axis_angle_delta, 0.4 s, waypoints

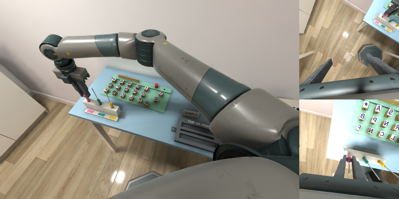R 628 147 130, 0 0 -100, -54 -84 0, 20. L 424 458 389, 0 0 -100, 0 -100 0, 128. Base. Camera 126 -22 633, 56 -21 -80, -35 -94 0

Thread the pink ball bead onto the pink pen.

right position: 0.0 0.0 0.0; gripper: 3.1
left position: 0.0 0.0 0.0
base: 0.0 0.0 0.0
